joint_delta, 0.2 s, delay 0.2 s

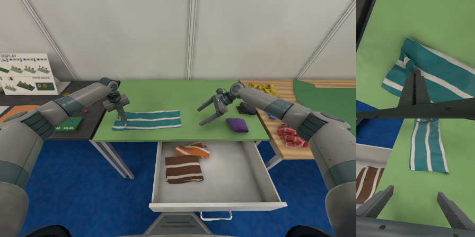R joints 65 38 -77 74 111 -62 -68, 689 -138 867, -1 67 -74, 100 1 0, 110. L joints 66 40 -73 71 72 -84 65, 708 353 822, 1 0 -100, 59 -81 1, 3. Torso joints 745. Base. Head 0 48. Camera 136 0 1468, 67 0 -75, 0 -100 0

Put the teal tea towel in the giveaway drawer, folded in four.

R500500500499500500500500 L491542516547523534499499 B500500500
